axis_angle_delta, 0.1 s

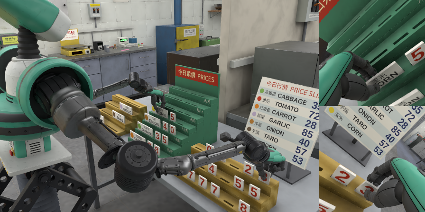R 554 -561 126, 20 0 -98, 98 -2 20, 5, tips 15 37 125, 24 57 125, 6 56 126, -10 41 66, -21 39 60. L 621 80 162, 13 0 -99, -99 8 -13, 6, tips 15 -37 125, 24 -58 125, 6 -57 126, -10 -43 56, -22 -42 51. Base. Camera -191 -930 662, 59 73 -35, 77 -64 -3

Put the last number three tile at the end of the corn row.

right position: 0.0 0.0 0.0; gripper: 0.0; thumb: 0.0 0.0 -0.1; index: 0.0 -0.5 0.0; middle: 0.0 0.0 -0.1; ring: 0.0 0.0 -0.1; little: 0.0 0.0 0.0
left position: 0.0 0.1 1.1; gripper: 1.4; thumb: 0.0 0.6 0.0; index: 0.0 -0.5 0.0; middle: 0.0 -0.5 0.0; ring: 0.0 0.1 0.1; little: 0.0 0.1 0.1
base: 0.0 0.0 0.0
